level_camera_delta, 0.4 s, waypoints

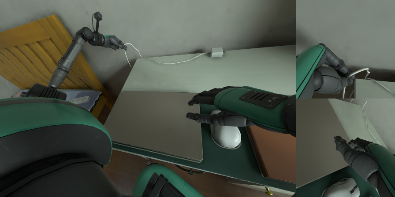R 116 266 106, -5 100 6, -43 -8 90, 24, tips 69 87 86, 31 122 114, 6 131 120, -20 123 116, -44 104 100. L -207 247 638, 63 77 8, 14 -1 -99, 0, tips 14 -40 125, 24 -45 124, 7 -50 127, -10 -43 56, -22 -42 51. Base. Head 39 35. Camera 1106, -17 76 62, 98 22 0

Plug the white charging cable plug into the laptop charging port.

R500500500500500500499t500500500i500500501m500500500r500500500l500500500 L498454491500498500500t502482494i498504498m498510495r500500500l500500500 B500500500
